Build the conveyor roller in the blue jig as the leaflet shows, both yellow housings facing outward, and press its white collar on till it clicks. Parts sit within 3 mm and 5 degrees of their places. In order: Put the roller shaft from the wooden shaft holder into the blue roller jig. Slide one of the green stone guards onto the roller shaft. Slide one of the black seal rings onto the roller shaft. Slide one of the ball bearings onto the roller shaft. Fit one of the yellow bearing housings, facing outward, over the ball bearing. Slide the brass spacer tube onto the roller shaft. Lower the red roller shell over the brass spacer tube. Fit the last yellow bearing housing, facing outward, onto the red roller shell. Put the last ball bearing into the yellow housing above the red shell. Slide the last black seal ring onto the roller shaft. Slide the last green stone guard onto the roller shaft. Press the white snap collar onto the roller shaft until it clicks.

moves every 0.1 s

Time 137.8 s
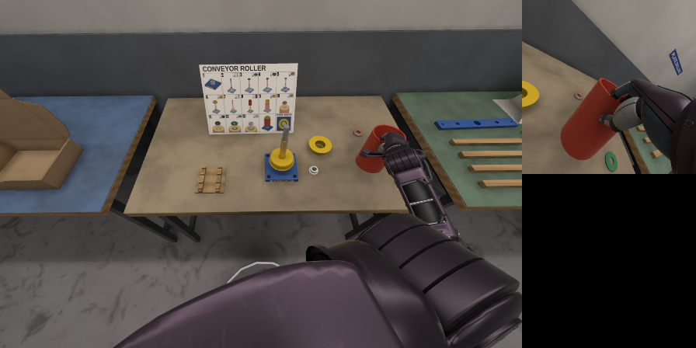C558 R601623349515592536547461579000t514531604i522545604m503540605r490545602l480567592e589601247

Ri495492496r500496498 B478441523
B477441523
Rt499538475i498487494 B477440523
Rt500537476i499485494l499498500 B477438523
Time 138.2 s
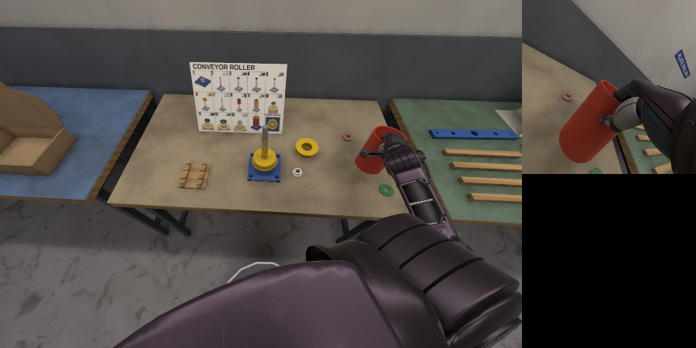C558 R600623349515592536547461579000t512532604i519547604m503541605r490545602l477566592e588602247

B477437524
Ri497487495 B477438524
B477437524
B477438524
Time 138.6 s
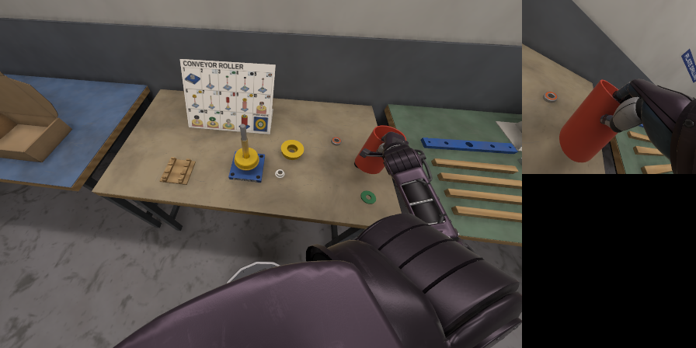C558 R600623349515592536547461579000t511532604i517547604m503541605r490545602l477566592e588602247

Rt501537476i499485493l499497500 B477439524
B477441523
R497494498 B478442522
B479443521
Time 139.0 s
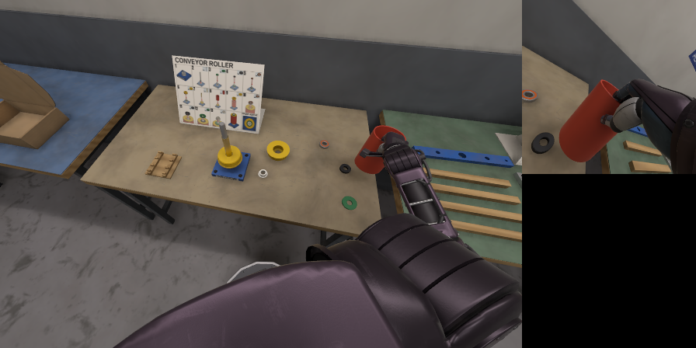C558 R600623349515592536547461579000t511532603i517546604m503541605r490545602l477565591e588602247

Rt503537476l499497500 B480445521
B480447521
B481450519
B482453518
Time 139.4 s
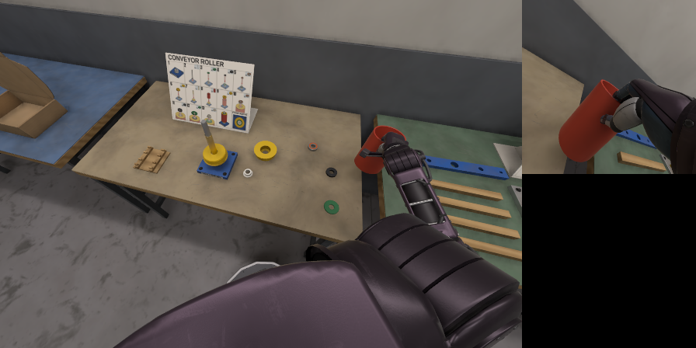C558 R600624349515592536547461579000t511532603i517546604m503541605r490545602l477564591e591602247

B483456517
B484460516
B486463514
B487466513
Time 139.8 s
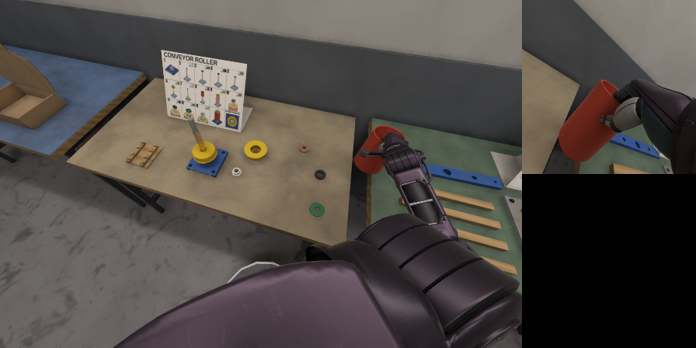C558 R600623349515592536547461579000t511532604i517546604m503541605r490545602l477564591e589602247

B488470511
B490475510
B492479508
B494483507
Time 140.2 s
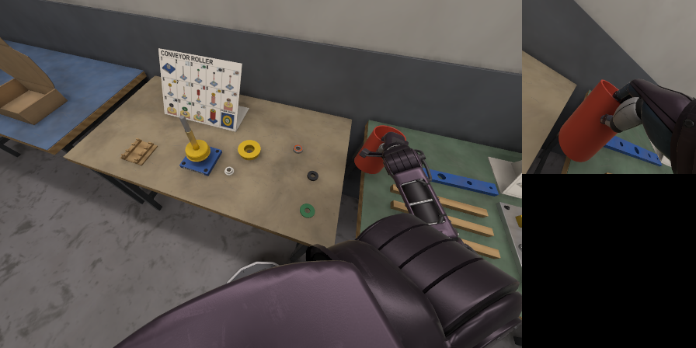C558 R600623349515592536547461579000t511532603i517546604m503541605r490545602l477564591e590602247

B495487505
B496491503
Rt504537476i500486494m502488492l498497500
hold
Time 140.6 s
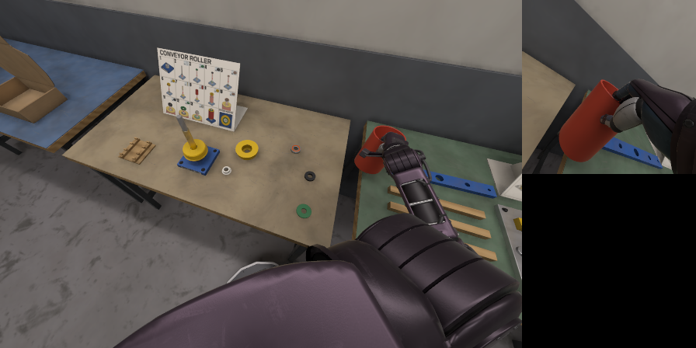C558 R600624349515592536547461579000t512532604i519546604m503541605r490545602l477563591e591602247

hold
Ri497489495
hold
R500495498502500499500
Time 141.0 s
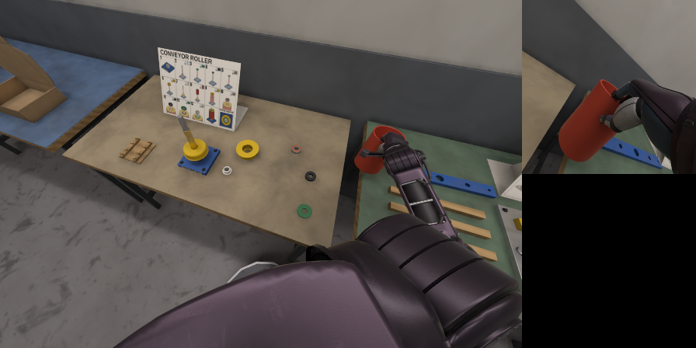C558 R600623349515592536547461579000t513531604i519547604m503541605r490545602l478563591e592602247

Ri497487494
hold
hold
R487489499502496498500i500485494l499497500
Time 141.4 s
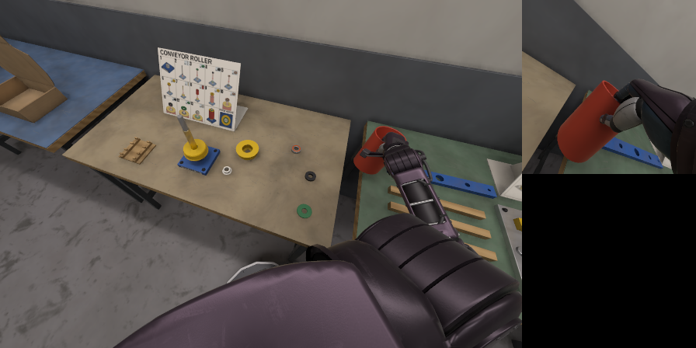C558 R600623349515592536547461579000t512532604i515547604m503541605r490544601l476561591e592602247

R475482501502492498500
R463476503502488499500i502484493m502488492l501496500
R455472505502486499500
R450470505503484499500
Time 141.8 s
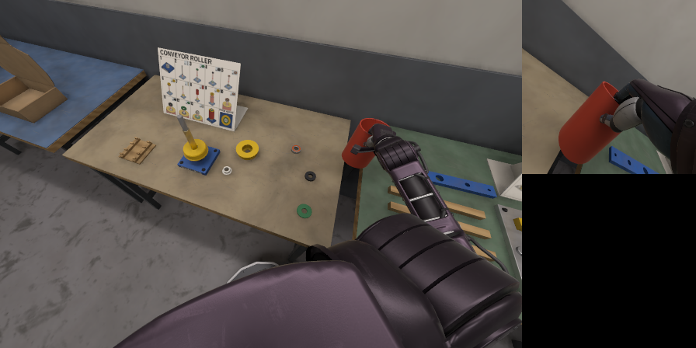C558 R584615351508592539532461586000t513532603i516547604m503541605r490544601l477558591e594599250

R450469505503484499500r500498499l500497500e509487518
R450469505503483499500e509484523
R450469505503483499500e508484526
R450470505503483499500
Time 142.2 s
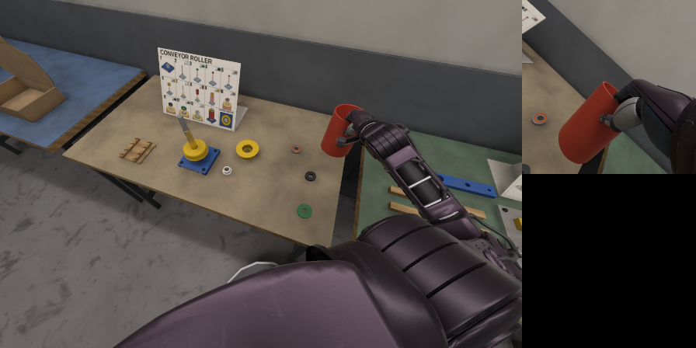C558 R563604354498591541510460591000t513532603i516547604m503540605r490543601l477557591e598593259

R450469505503484499500
R450469506503484500500
R450469506503483500500
R451469506503483500500i501485494l498498500
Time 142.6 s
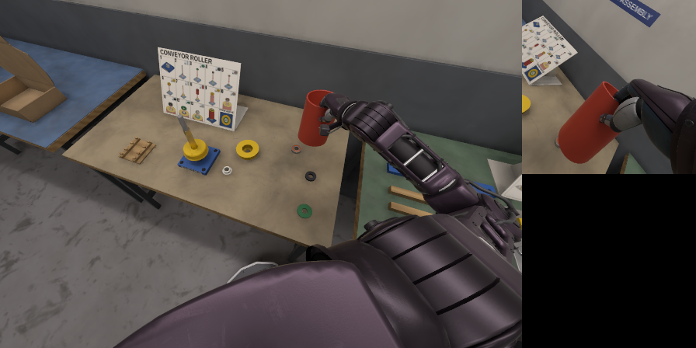C558 R542594357489591540489459590000t513532603i516547604m503540605r490543601l477557591e599586274

R451468505503484500500
R450467505503484500500
R450468506503483501500i498488495r500499500l498497500
R451468506503483501500
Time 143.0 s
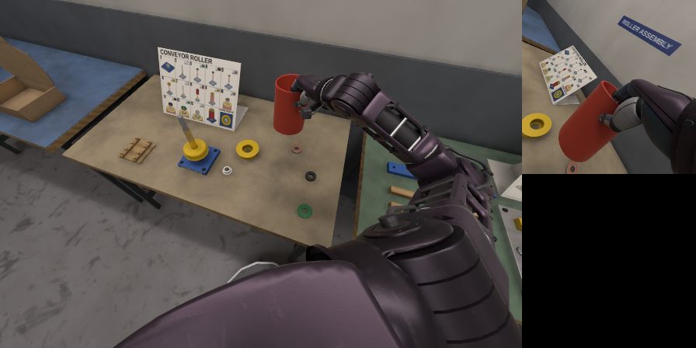C558 R522583361480591536467459585000t514532604i517546604m503540605r490544601l477557591e593580290

R451468506503484501500
R450467506504484501500i500486493r500498499l498497500
R449468505504483502500i501484493
R449469505503483502500
